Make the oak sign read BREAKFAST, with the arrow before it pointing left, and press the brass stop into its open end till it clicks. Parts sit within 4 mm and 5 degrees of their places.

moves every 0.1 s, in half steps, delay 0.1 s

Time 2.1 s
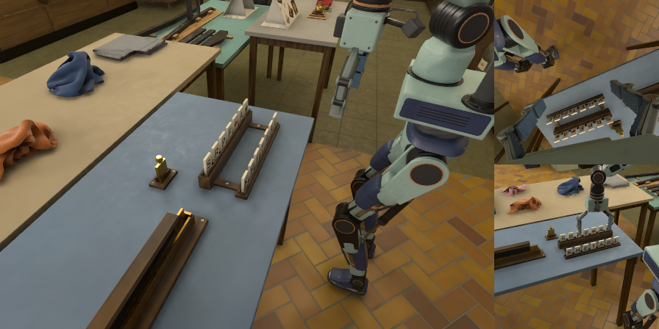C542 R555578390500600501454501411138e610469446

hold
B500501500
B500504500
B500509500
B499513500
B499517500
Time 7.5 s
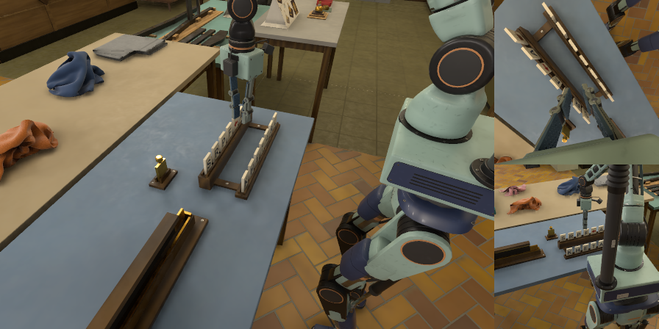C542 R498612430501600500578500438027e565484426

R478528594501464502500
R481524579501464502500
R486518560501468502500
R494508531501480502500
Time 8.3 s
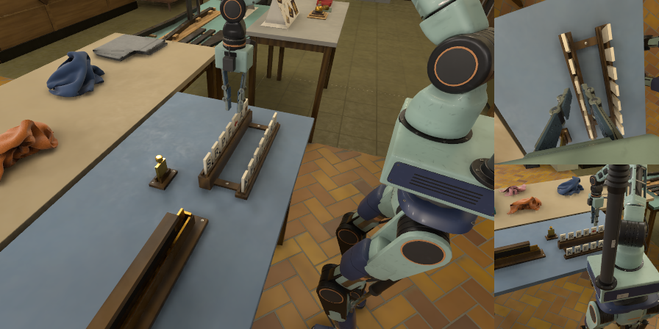C542 R493619453500600500595500469027e563496442

hold
hold
R499500498
hold
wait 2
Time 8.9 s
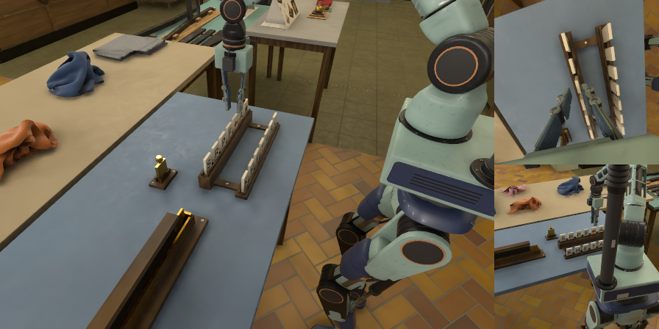C542 R492619453500600500595500469027e563496441

R502512499
R503528498502500499497
R505538496
R503538498500500500493
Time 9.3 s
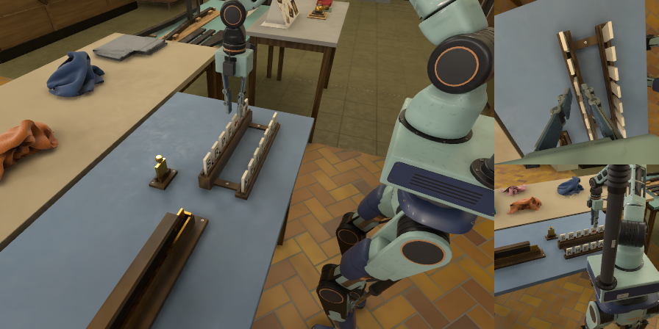C542 R493623453500600500595500469023e562497442

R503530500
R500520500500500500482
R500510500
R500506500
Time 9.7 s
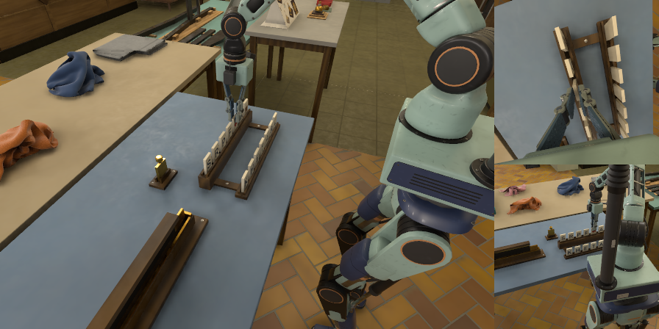C542 R493629453500600500595500469008e560500443

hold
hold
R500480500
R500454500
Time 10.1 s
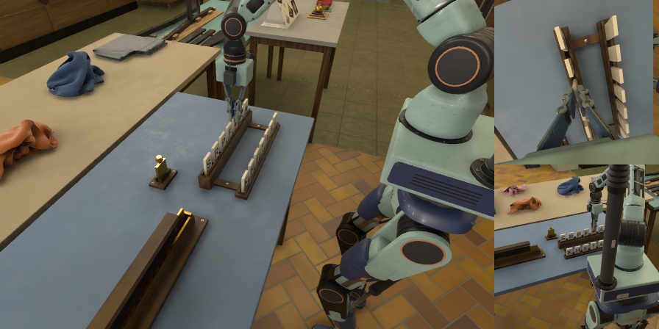C542 R493628453500600500595500469007e559501443

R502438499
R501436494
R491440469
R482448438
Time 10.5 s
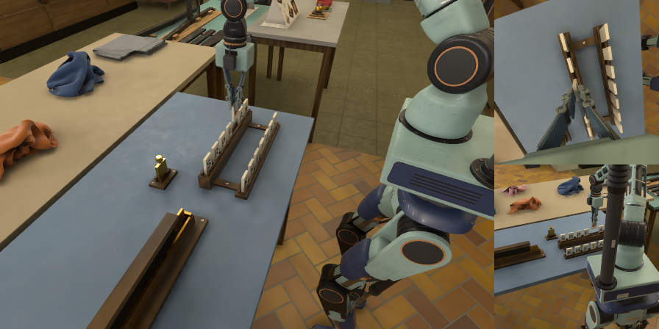C542 R493615452500600500595500468008e564495440

R476470412
R473488399e479490463
R473498394
R471500393
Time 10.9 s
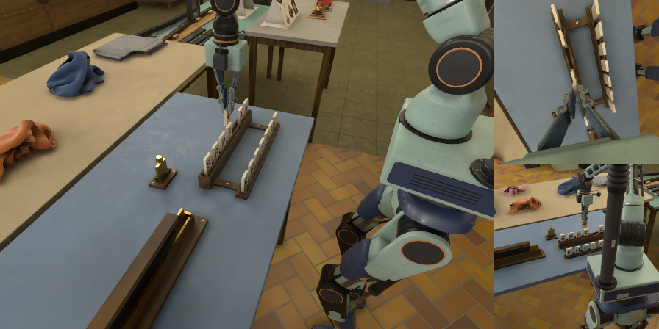C542 R488610432500600501595500469007e562490432

R470500394
R470502394
R471500393
R473500394498500501500
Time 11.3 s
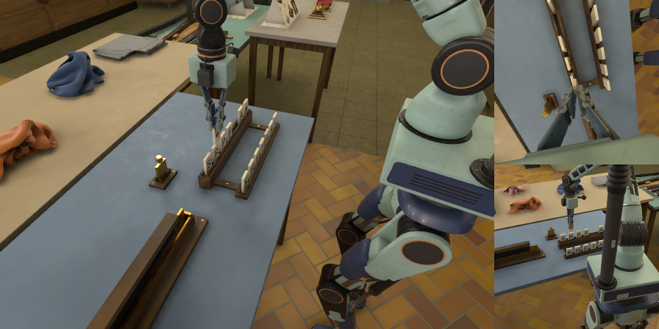C542 R481610409501600501595500469007e554490423

R473502394
R471504396
R471506396
R471508396
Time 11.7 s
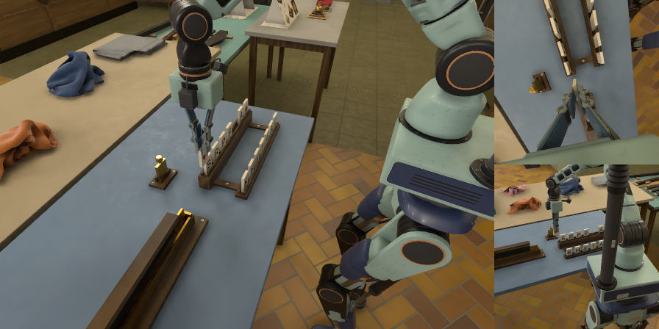C542 R475610386500600501595500469007e546492412

R471510396
R472510397
R477508413
R483506437
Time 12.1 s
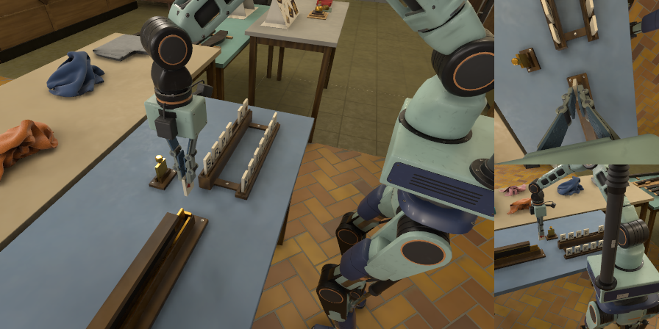C542 R469613364500600501595500469007e538498400

R492504468
R497500490
hold
hold
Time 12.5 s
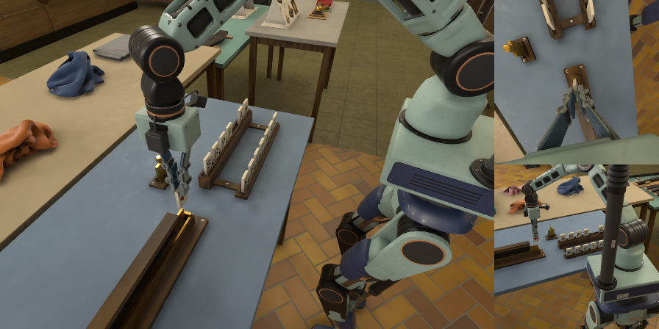C542 R467613358500600501595500469007e535501395

hold
hold
R497508490499500498500
R492518481
R492528481
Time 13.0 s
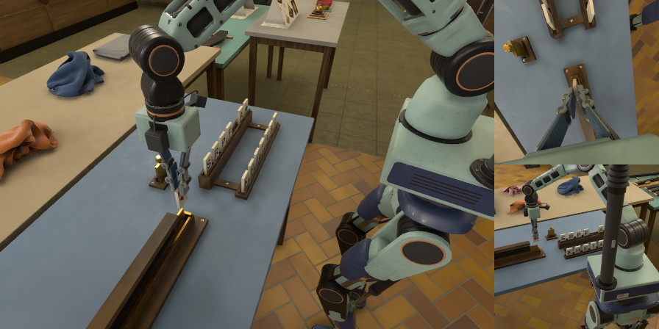C542 R467614357500600500595500469007e535501395

R494532487
R497532492e486522501
R498530497e488518504
R497528500
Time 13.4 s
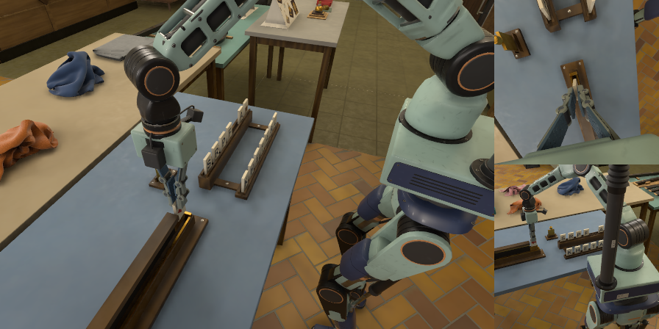C542 R466620354501600500595499469007e531506393

R499524498
R500522500
R500520500
R500516500
